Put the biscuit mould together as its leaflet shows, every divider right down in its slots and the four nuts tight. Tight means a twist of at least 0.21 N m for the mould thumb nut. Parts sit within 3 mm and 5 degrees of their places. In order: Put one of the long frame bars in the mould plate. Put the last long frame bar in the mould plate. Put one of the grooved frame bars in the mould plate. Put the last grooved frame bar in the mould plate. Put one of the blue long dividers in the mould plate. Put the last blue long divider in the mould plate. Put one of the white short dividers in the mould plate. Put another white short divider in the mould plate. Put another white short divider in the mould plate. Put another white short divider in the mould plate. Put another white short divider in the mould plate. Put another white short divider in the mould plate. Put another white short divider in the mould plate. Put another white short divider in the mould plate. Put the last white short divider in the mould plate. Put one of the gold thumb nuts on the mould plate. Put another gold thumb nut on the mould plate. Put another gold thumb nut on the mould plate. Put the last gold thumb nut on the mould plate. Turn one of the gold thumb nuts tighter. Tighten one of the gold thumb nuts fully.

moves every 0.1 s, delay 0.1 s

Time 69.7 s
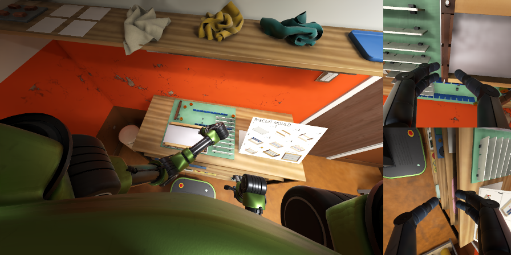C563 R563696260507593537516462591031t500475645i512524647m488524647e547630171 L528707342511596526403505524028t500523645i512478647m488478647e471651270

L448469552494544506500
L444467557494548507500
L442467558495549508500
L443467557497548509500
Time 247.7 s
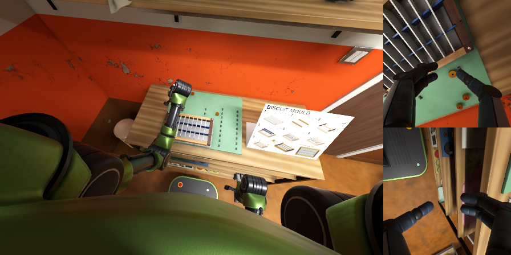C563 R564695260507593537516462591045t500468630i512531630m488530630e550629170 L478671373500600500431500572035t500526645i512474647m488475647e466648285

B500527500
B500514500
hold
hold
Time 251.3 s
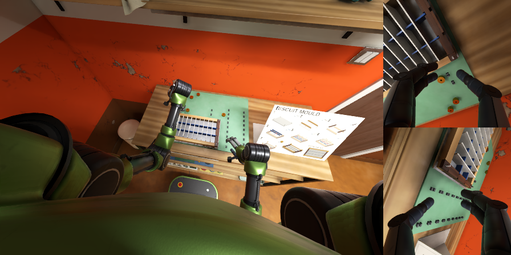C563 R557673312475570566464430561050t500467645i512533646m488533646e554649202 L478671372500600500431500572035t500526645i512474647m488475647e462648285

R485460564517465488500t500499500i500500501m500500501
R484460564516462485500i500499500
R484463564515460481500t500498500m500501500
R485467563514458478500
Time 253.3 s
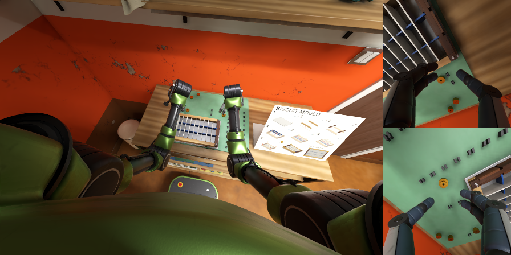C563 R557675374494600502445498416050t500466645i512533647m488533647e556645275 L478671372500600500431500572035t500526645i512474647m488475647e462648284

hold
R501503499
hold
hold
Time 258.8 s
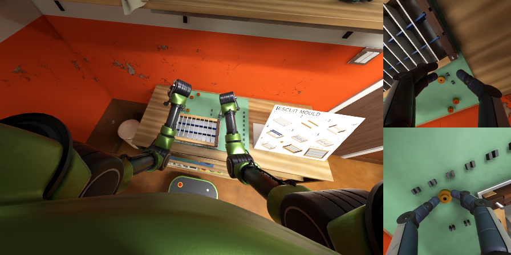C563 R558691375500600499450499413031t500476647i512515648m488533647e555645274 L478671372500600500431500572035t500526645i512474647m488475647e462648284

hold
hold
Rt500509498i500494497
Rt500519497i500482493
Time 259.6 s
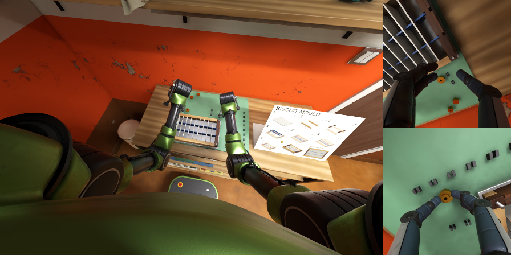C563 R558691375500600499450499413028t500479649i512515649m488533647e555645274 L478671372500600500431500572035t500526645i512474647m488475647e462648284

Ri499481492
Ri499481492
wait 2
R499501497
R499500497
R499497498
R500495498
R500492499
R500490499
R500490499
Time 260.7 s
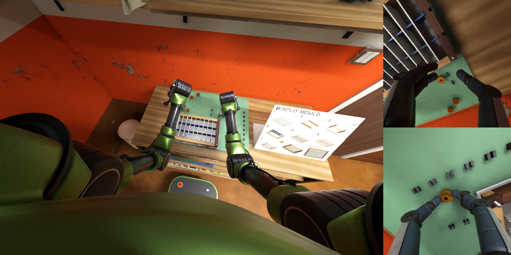C563 R558690375500600499450499413028t500480649i512516649m488533647e555645274 L478671372500600500431500572035t500526645i512474647m488475647e462648284

R500491499
hold
hold
hold
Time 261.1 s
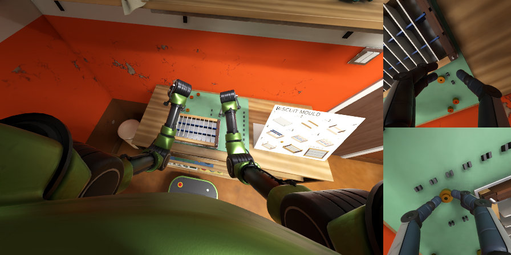C563 R558687375500600499450498413028t500480649i512516649m488533647e555645275 L478671372500600500431500572035t500526645i512474647m488475647e462648284

hold
R500494499499502505500 L498497500499502497500
R500490499498504510500 L497495502498505495500
R501486500497507515500 L495493504497507492500
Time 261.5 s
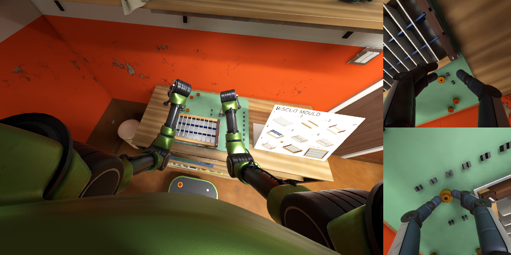C563 R558687374498600498450497414028t500480649i512516649m488533647e555645275 L478671372501600500431501573035t500526645i512474647m488475647e462648284

R501484500496509517500 L495492505496508490500
R500483500495511519500 L494491505496509488500
R499481500494512521500 L495490505496510487500
R498480500492513523500 L495490505496511485500
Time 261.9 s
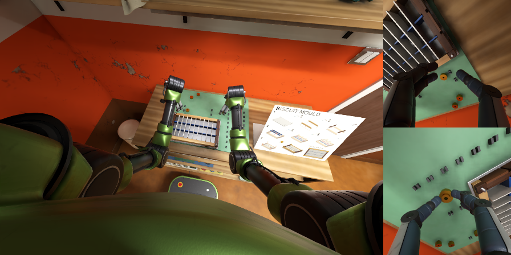C563 R557682375480598495443484419028t500480649i512516649m488533647e558643278 L476668374511599495439511578035t500526645i512474647m488475647e460648287

R497480499491513524500 L495489506496511484500
R495479500490514525500 L496489506496511482500
R493479500489515525500 L498488506497511481500
R492479501487517526500 L499489506497511480500
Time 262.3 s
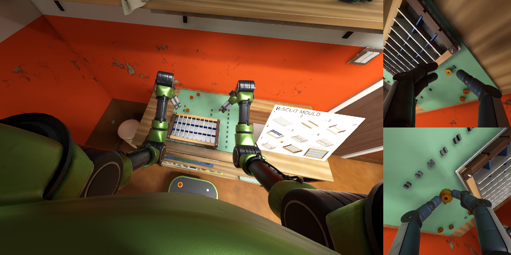C563 R556676375455589491439462430028t500480649i512516649m488533647e562640283 L475665375527596488451524584035t500527645i512474647m488475647e457646290

R490479500486517526500 L501488506498511479500
R488480501485517527500 L502488505499511478500
R485481500483517526500 L504488505500510478500
R482481501482517526500 L505488504501509477500
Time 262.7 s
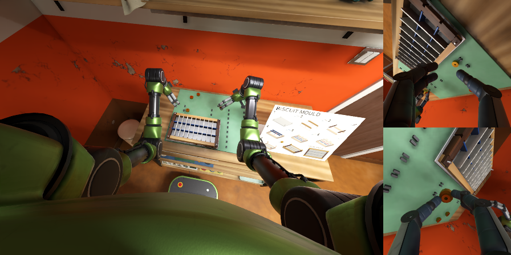C563 R552670375431571490442436449028t500480649i512516649m488533647e567637287 L476662377545587482468535588035t500527645i512474647m488475647e452645294

R480482501481517526500 L507489504501508476500
R478483501480517525500 L509489504502507475500
R476484501479517525500 L511490503502506475500
R475485501478516524500 L512490503503505476500
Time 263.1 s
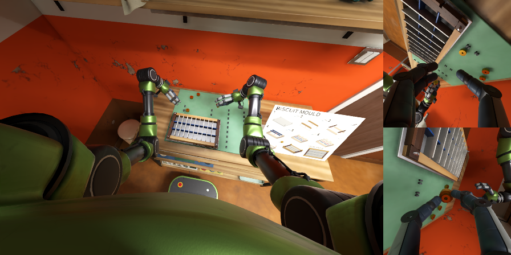C563 R545664376413548492456414474028t500480649i512516649m488533647e569634291 L479658379564574478485540590035t500527645i512474647m488475647e449644295

R473486501477515523500 L513490502504504476500
R471488501477514522500 L515490502504503476500
R469489501477512521500 L516491501505502477500
R468490501477511520500 L517492501505501478500
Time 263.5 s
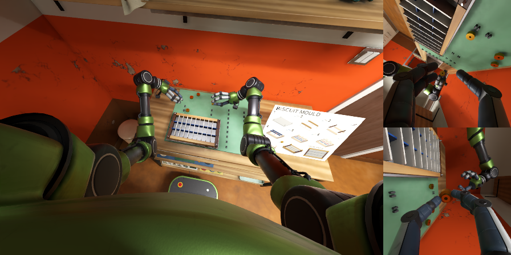C563 R536660376403524498476403502028t500480649i512516649m488533647e570633292 L484655380579556477499538592035t500527645i512474647m488475647e446644295

R468491501477510519500 L518493500505500479500
R468492501478509518500 L518493500504500479500
R468493501479508517500 L518494499504499480500
R470494501480507515500 L517494499504499482500
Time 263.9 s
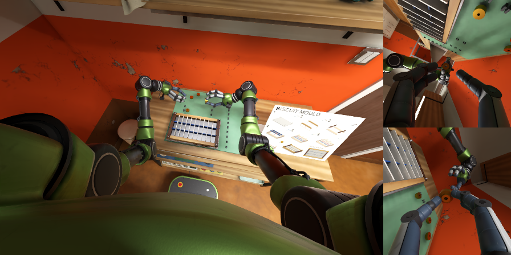C563 R526657377400504505497404527028t500480649i512516649m488533647e568632293 L489653380590539479508533594035t500527645i512474647m488475647e446646292

R471495501481506514500 L516495499504498484500
R473495501483505512500 L515495499504498486500
R477496500486504510500 L513496499503498488500
R483497500490503507500 L510497499502498491500
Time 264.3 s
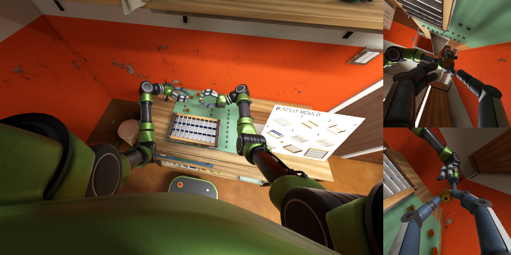C563 R517655378401492512513412545028t500480649i512516649m488533647e566632294 L494651380595524481512527595035t500527645i512474647m488475647e446647289

R490498499
L504499498501499497500
R498499498499500501500 L502499498
hold
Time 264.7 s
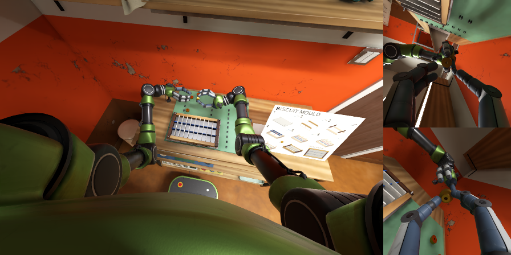C563 R514654379402488515518416550028t500480649i512516649m488533647e564632294 L496650381597518483512525596035t500527645i512474647m488475647e447648287

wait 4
R501498499
hold
hold
L507501498501500500500
L513503496503500500500
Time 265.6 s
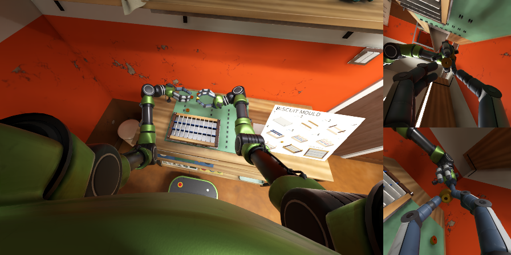C563 R514654378402488515518416551028t500480649i512516649m488533647e564632294 L497650380597518483512525596035t500527645i512474647m488475647e447648287

L520505494504500499500
L523505493504500499500
L523505494
L520504495
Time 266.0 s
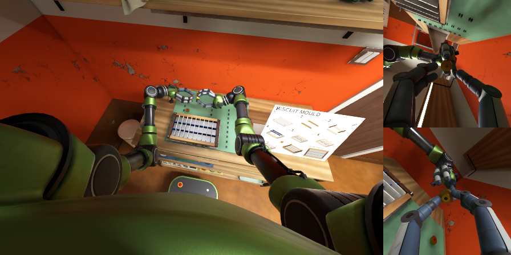C563 R514654379402488515518416551028t500480649i512516649m488533647e564632294 L501652380597518484512522597035t500527645i512474647m488475647e448649285

L517503496501500500500
L514502496
L510501497
hold
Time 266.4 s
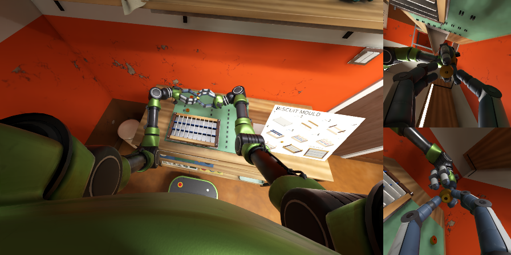C563 R514654379402488515518416551028t500480649i512516649m488533647e564632294 L507653378597518484512521597035t500527645i512474647m488475647e450649284

hold
hold
hold
L500498500t500496500i500504500m500504500
Li500505500m500505500
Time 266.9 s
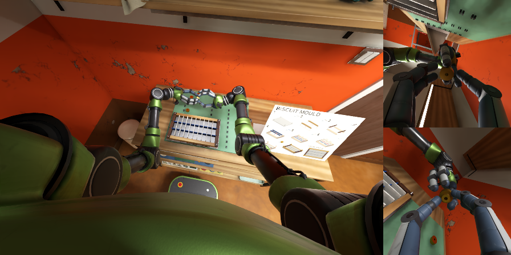C563 R514654379402488515518416551028t500480649i512516649m488533647e564632294 L508653378597518484512520597035t500527645i512474647m488475647e450649284

Lt500496500i500505500m500505500
Lt500496500i500505500m500505500
Lt500496500i500505500m500505500
Lt500496500i500505500m500505500
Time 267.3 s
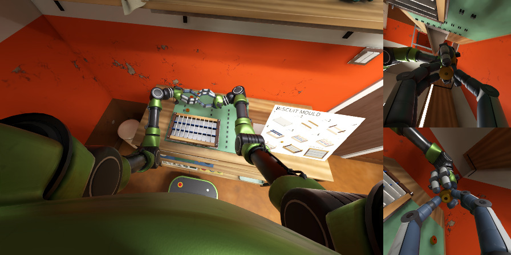C563 R514654379402488515518416551028t500480649i512516649m488533647e564632294 L508653378597518484512520597025t500522645i512480647m488480647e450649284

Lt500496500i500505500m500502500
L501499499t500497499i500503499m500503499
Lt500492496i500506497m500507497
R500499498 Lt500487494i500511495m500511495
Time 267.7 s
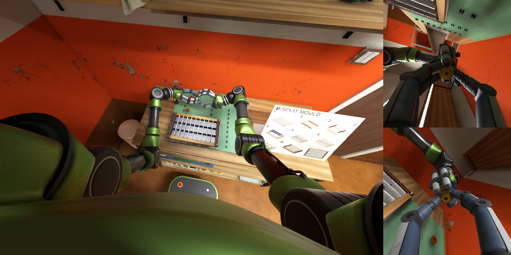C563 R514654379402488515518416551028t500480649i512516649m488533647e564632294 L508653378597518484512520597020t500519645i512483647m488482647e450649284

Lt500487495m500511496
Li500511496m500511496
Rt500507498i500490496
Rt500499500i500499500
Rt500498500i500501500m500502500
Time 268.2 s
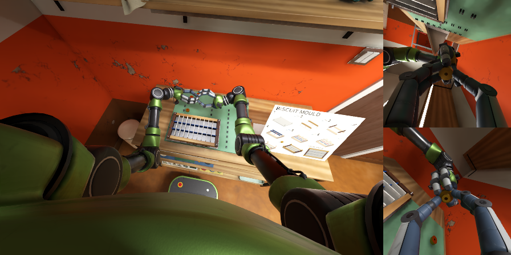C563 R514654378402488515518416551028t500480649i512517649m488533647e564632294 L509653378597518484512520597017t500518644i512483646m488483646e450649284

Rt500497500i500502500m500503500
Rt500497499i500503499m500505500
Rt500491498i500510498m500508500
Rt500486497i500516498m500513500
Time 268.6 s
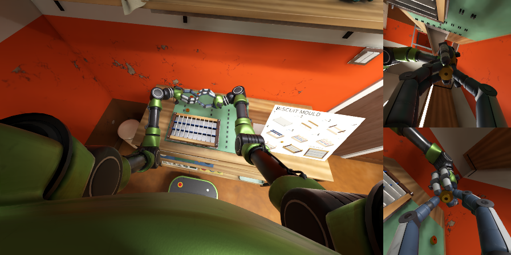C563 R514654378402488515518416551035t500476648i512520648m488537647e564632294 L509653378597518484512520597017t500518644i512483646m488483646e450649284

Rt500490498i500512499m500509500
Rt500496499m500503500
Ri500501500m500497500
Rt500501500m500494500
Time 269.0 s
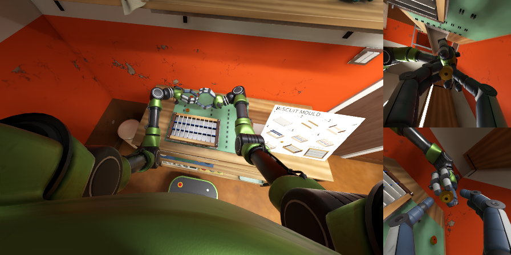C563 R514654378402488515518416551057t500465646i512533647m488546647e564632294 L509653378597518484512520597017t500518644i512483646m488483646e450649284

Rm500493500
Rm500493500
Rm500493500
Rm500493500
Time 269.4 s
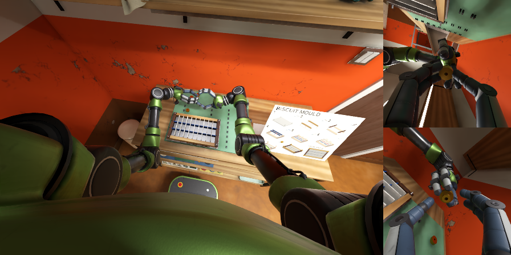C563 R514654378402488515518416551053t500466646i512532647m488538647e564632294 L509653378597518484512520597017t500518644i512483646m488483646e450649284

hold
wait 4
R501499498
R503499498
R507500498
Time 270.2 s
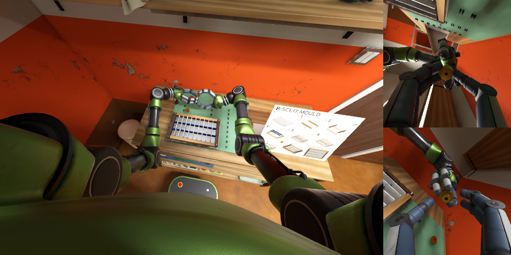C563 R514654378402488515518416551050t500466646i512532647m488533647e564632294 L509653378597518484512520597017t500518644i512483646m488483646e450649284

R510500497
R515501497
R518501496
R520502496
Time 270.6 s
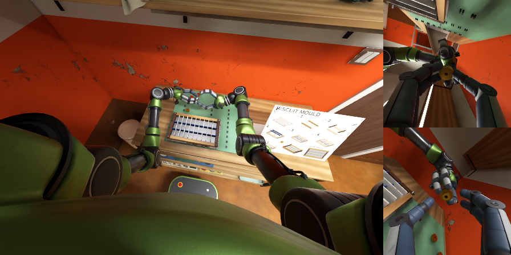C563 R517654378402488515518416551050t500466646i512532647m488533647e565632293 L509653378597518484512520597017t500518644i512483646m488483646e450649284

R520501495
R517501496
hold
R505500498
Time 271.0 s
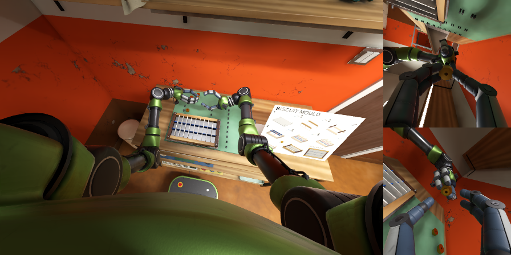C563 R523655377402488515518416551050t500466646i512532647m488533647e568632293 L509653378597518484512520597017t500518644i512483646m488483646e450649284

hold
hold
hold
R504493499503503494500t500506500i500494500m500494500 L501499498498502503500
R507487500506506488500 L502499497496503506500
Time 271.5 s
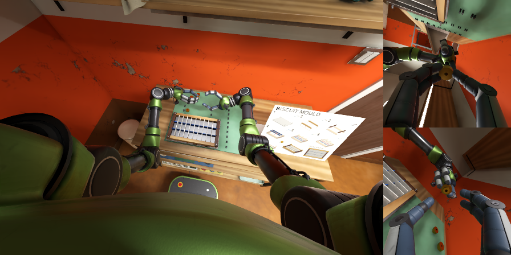C563 R524655377402488515518416551050t500466646i512532647m488533647e568632293 L509653378597518484512520597017t500518644i512483646m488483646e450649284

R512481498509510481500t500506499i500494499m500494499 L504498495494504509500
R515478495510513478500t500503499i500499499m500498499 L506498494493504511500
R519480489509518476500t500507498i500495499m500496499 L508499493492505513500
R523483482508522475500t500503500i500497500m500497500 L510499493492505514500
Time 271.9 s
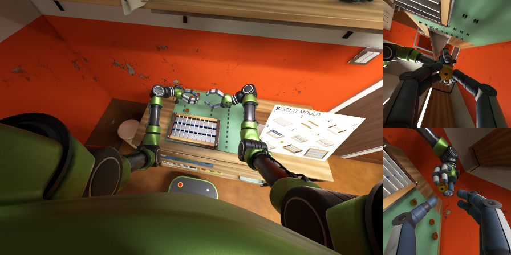C563 R527651377403502522508410543037t500472646i512526646m488526646e568637287 L509653377595524480514526595017t500518644i512483646m488483646e451648286

R527489472506527475500t500504499i500497500m500497500 L512499493491505516500
R531494463503531476500t500510497i500492498m500492498 L514500492491504517500
R534501453500534479500t500499500i500500501m500500501 L516500491491503519500
R535508447497535482500i500502501 L518502490490503520500
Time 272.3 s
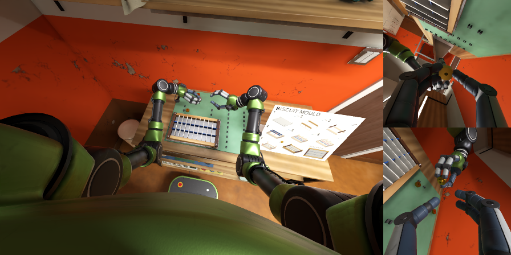C563 R535649371415525547493407537026t500479644i512522646m488522646e566646271 L513653375589536472514537592017t500518644i512483646m488483646e453646291

R535516442494534485500t500494502m500503501 L521502489491502521500
R534521440492532487500 L523503489491501522500
R532526438490530489500 L526505488492500523500
R530529437489528491500 L527506488492499524500
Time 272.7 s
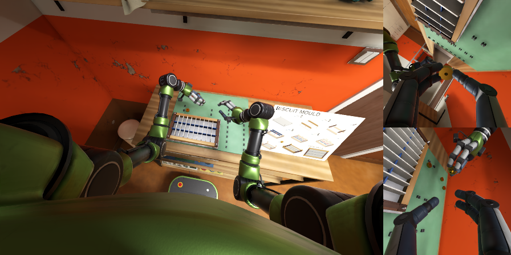C563 R546653356443541571491411544031t500475645i512523647m488523647e561653248 L518655373579551466507549587017t500518644i512483646m488483646e458644295

R528532435488527492500 L529507487493497525500
R527533434487525492500 L529508487495496525500
R525534434486523492500 L530509487497495526500
R523534433485522493500 L530511487498494525500
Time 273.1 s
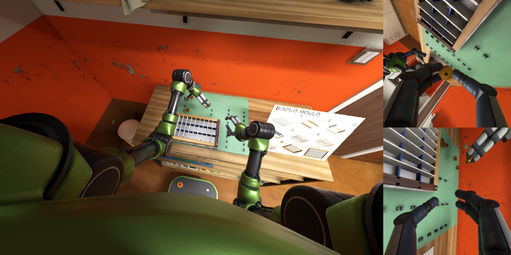C563 R556663337470554578498417556031t500475645i512523647m488523646e557654226 L527658369565566462492555583017t500518644i512483646m488483646e465641299

R521533433485520493500 L530512488500493525500
R520532433485519493500 L529513488501492525500
R518531433485518493500 L528514488503492524500
R516529433485516493500 L526515489505491523500
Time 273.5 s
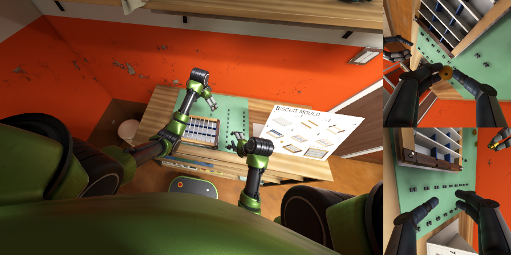C563 R563673317491568573506427568031t500475645i512523647m488523646e553651208 L535662366548581465472552581017t500518644i512484646m488483646e475638300

R512528434485514493500 L524515489506491521500
R508526435485511495500 L522516490508491520500
R501525437485507497500 L519516491509491519500
R495523439486503499500 L517516493510491518500
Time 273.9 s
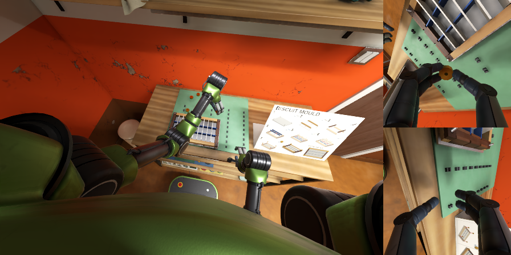C563 R568683297507578562513438577031t500475645i512523647m488523646e550645192 L543667363530591473453539579017t500518644i512484646m488483646e484635298

R490521441487501501500 L514517494510491516500
R489519444487500502500 L512517494510491515500
R489516448488500502500 L509516495510492513500
R490514452489500502500 L507514496510493511500
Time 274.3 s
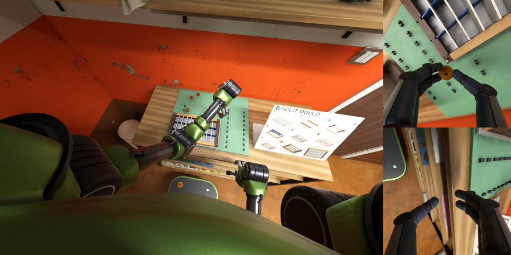C563 R567690278509586550515449585031t500475645i512523647m488523646e548638181 L547673362515598485440521577017t500518644i512484646m488483646e491633296

R491512458490499502500 L505513497510494509500
R492510464492499501500 L503512497509495508500
R494507474494500501500 L502508498
R496504484 L500505499504498503500
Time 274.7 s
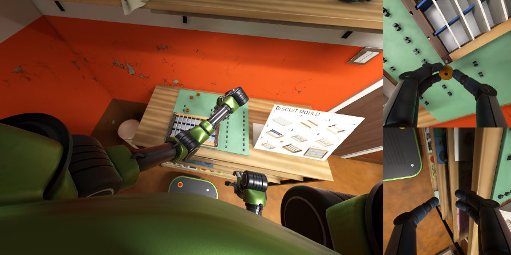C563 R564694265507591540516459590031t500475645i512523647m488523646e546632173 L549677361505600496433506574017t500518644i512484646m488483646e495633294

hold
R498500496499500500500
hold
hold
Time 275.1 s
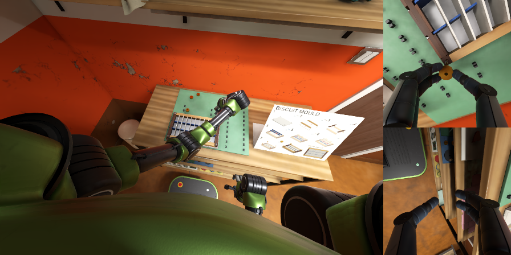C563 R563695261507592538516462591031t500475645i512523647m488523646e546630171 L549679361502600499432502573017t500518644i512484646m488483646e495632293

R499500499
hold
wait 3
R498500500
hold
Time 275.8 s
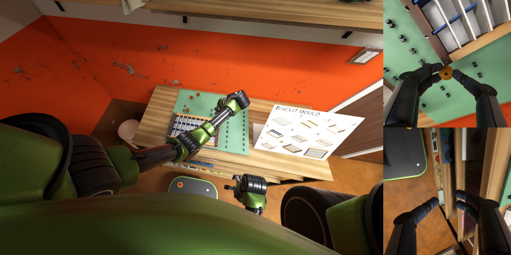C563 R563695260507593537516462591031t500475645i512523647m488523646e547630171 L549679361502600499432502573017t500518644i512484646m488483646e495632293

hold
hold
hold
L499499498500500501500
L497499496
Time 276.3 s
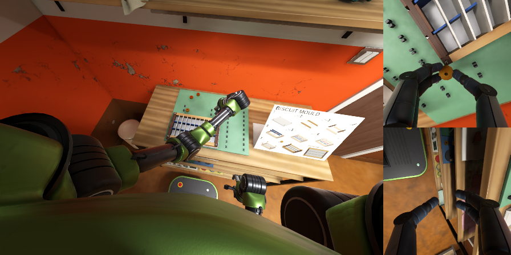C563 R563696261507593537516462591031t500475645i512523647m488523646e547630171 L549679361502600499432502573017t500518644i512484646m488483646e495632293

L496499495
L495499494501500501500
L494499494
L494499493501500501500
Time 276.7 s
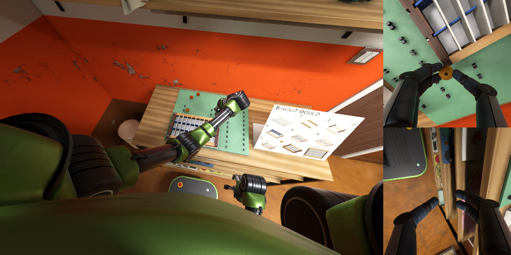C563 R563696261507593537516462591031t500475645i512523647m488523646e547630171 L549679360501600499432501573017t500518644i512484646m488483646e495633292

L495499494
Lt500489497i500511496m500512496
L498501498
L498503499
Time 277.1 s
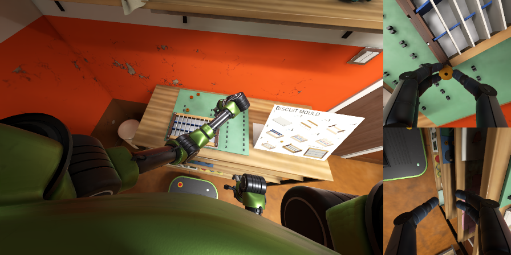C563 R563696261507593537516462591031t500475645i512523647m488523646e547630171 L548679359500600500432500573017t500518644i512484646m488484646e494634291

L499505499
L499506499
L499506499
L499505499
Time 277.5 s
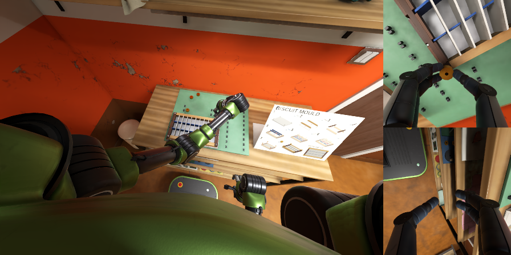C563 R563696261507593537516462591031t500475645i512523647m488523646e547630171 L547680359500600500432500573017t500518645i512484646m488484646e494635290

L499504499
hold
hold
hold
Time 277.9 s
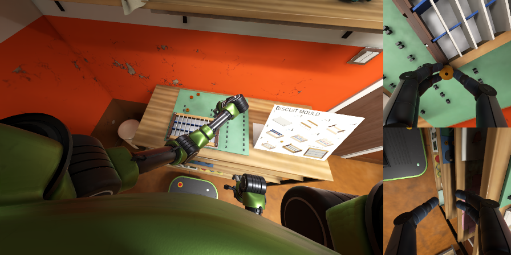C563 R563696261507593537516462591031t500475645i512523647m488523646e547630171 L547682358500600500432500573017t500518645i512484646m488484646e494635290

L500499500500524500500t500484494i500512495m500513495
L500498500500548500500t500483493i500513495
L500498500500569500500i500514495m500514495
L500498499501578500500t500483493
